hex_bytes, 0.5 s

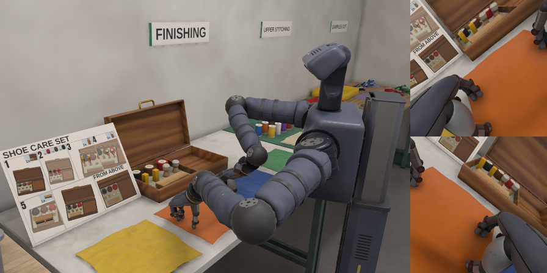R 85 661 1208, -7 100 -5, -83 -3 55, 50, tips 15 14 124, 23 79 126, 6 79 125, -10 40 66, -21 39 59. L -41 662 1053, 4 100 8, 70 3 -71, 50, tips 15 -14 124, 24 -80 126, 6 -79 125, -10 -41 66, -21 -38 59. Base. Camera 680, 1 33 94, 100 -3 0

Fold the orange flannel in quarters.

8007FE8228008008007AC800800800800800800800800800800800800800800800807804825800800800798800800800800800800800800800800800800800800800800800800
